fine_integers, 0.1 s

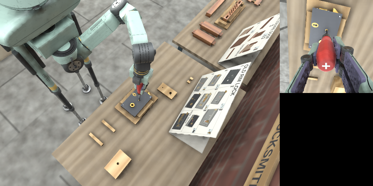R 618 90 191, 0 -2 -100, 98 18 0, 26. Base. Camera 847 -228 930, -26 36 -90, 78 63 3
61779,9000,19065,20004,24025,-255,2567,0,0,0

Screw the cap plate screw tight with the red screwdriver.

61749,9013,18364,21996,22361,-405,0,-4,13,1
